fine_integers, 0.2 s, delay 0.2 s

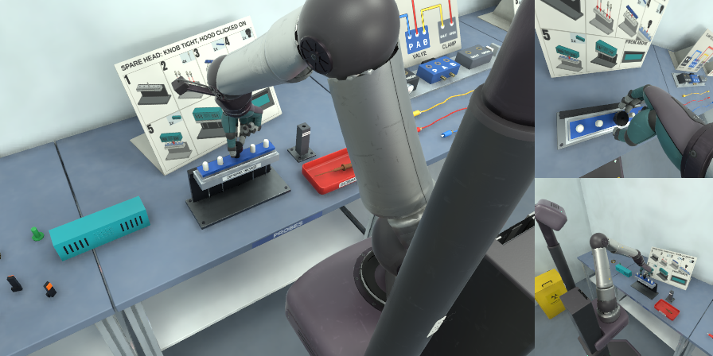R 500 82 1034, -13 11 -99, 77 -62 -17, 39, tips 15 20 124, 24 74 126, 6 74 126, -10 40 66, -22 39 59. Base. Camera -160 380 1657, 61 -35 -71, -49 -87 1
50024,8157,103358,-26934,-12830,1056,3868,1471,2006,12446,2415,7364,12556,615,7385,12555,-958,3991,6610,-2152,3929,5896,0,0,0

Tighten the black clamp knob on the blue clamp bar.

50017,8097,103471,-20235,-22546,1797,3845,1456,2021,12445,2415,7346,12555,613,7375,12550,-962,3991,6617,-2117,3922,5855,-2,6,1
